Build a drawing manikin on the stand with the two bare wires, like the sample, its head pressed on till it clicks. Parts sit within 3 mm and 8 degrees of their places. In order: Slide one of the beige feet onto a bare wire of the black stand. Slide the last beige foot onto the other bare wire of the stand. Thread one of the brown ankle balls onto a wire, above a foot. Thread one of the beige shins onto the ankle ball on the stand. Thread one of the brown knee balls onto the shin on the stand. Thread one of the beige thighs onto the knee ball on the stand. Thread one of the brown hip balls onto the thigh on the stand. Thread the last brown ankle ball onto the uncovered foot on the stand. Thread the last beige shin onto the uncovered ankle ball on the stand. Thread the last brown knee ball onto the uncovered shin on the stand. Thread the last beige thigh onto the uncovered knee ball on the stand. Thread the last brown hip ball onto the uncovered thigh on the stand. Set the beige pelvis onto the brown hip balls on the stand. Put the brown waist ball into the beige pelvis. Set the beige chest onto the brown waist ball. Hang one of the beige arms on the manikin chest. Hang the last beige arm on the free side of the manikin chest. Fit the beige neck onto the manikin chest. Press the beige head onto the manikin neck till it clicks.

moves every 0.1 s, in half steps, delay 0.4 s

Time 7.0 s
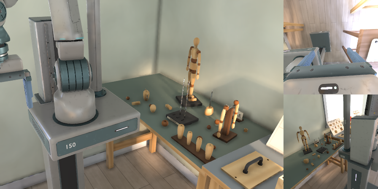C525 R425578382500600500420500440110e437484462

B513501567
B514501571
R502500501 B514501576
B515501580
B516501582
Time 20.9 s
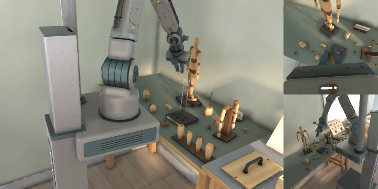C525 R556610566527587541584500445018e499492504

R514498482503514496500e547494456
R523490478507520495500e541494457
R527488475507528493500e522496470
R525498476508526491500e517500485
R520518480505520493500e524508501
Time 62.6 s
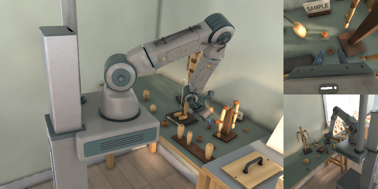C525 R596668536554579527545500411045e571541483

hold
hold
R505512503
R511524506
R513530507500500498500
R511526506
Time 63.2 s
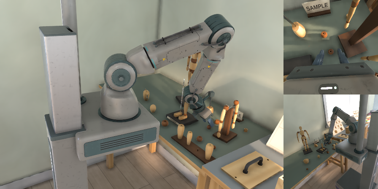C525 R596668537555579527545500410045e572542484

R505514503
R502504500
hold
R500500500500500500468
hold
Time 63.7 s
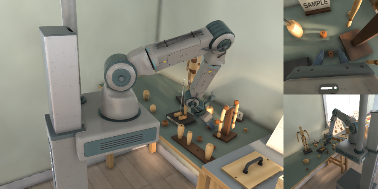C525 R598674538555579527545500410045e574547485

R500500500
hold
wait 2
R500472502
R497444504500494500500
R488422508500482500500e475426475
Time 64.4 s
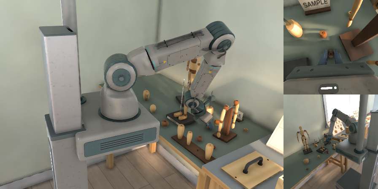C525 R598674538555579527545500410021e574548486

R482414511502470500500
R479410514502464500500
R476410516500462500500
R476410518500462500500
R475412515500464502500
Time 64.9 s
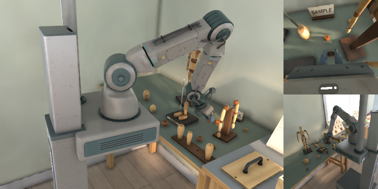C525 R597662539553579532552500415021e570538484

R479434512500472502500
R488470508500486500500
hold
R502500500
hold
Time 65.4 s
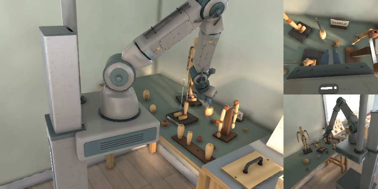C525 R590638543539579547577500436013e558517474

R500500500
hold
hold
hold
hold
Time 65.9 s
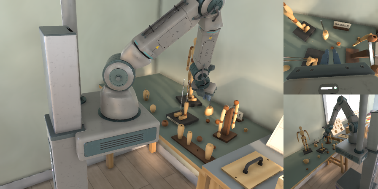C525 R590636544538579549579500439013e556514472

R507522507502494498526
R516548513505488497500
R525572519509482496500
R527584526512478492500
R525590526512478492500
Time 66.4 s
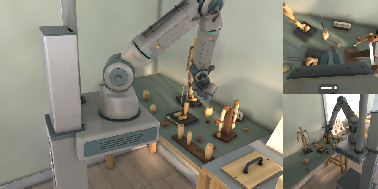C525 R590637544538579549580500439013e556514472

R524588525509482494500
R518574522507488497500
R509554516
R504528509
R502510502
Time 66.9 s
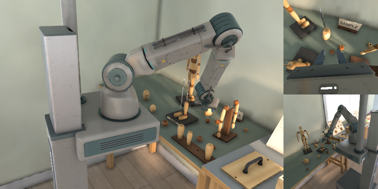C525 R596657550532572561589500454039e572538466

hold
hold
hold
hold
hold
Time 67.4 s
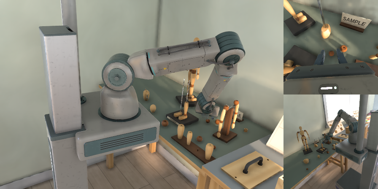C525 R598667553530571564590500457039e577553465

R501514504
R504528509
R504534509
R503532507
R502518502
hold
R500500500
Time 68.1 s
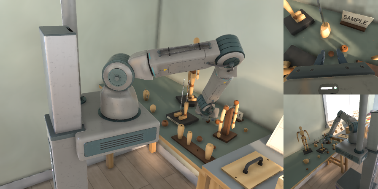C525 R599671554530571564590500457039e578556466

R500500500500500500474
hold
hold
hold
hold
hold
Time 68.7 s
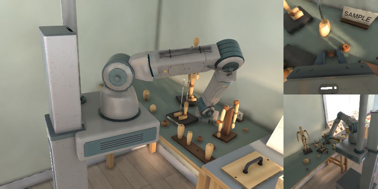C525 R599674555530571564590500457037e579560467

R498480498493502503490
R497466495485502505500
R493470493475504511500
R492488488468506516500
R493496486466506518500
R490498488466506518500
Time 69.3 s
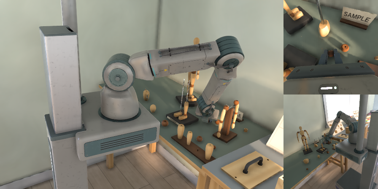C525 R599671554530573561590500456021e578557468

R491500486466508518500
R489502485464508519500
R489502484465510520500
R489500484465510520500
R487500483467510520500
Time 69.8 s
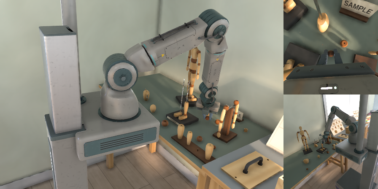C525 R597669551520591537588500452021e568538492

R485500483467510520500e452520578
R483500482467510520500e460526565
R483498482467510520500
R484500480469510522500
R483498482471512523500
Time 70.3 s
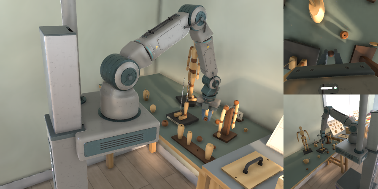C525 R593669547504600507583501444021e553535517

R483498482471512525500
R481498482471512525500
R481498482471512525500
R481496484473512525500
R481494484472512527500
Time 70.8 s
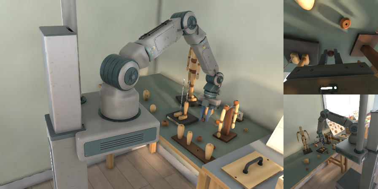C525 R589669542484597480577500436021e547543530

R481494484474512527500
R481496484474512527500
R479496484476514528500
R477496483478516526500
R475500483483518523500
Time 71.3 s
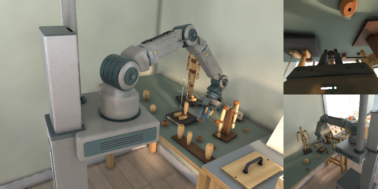C525 R584668538459582460570500428021e551557533

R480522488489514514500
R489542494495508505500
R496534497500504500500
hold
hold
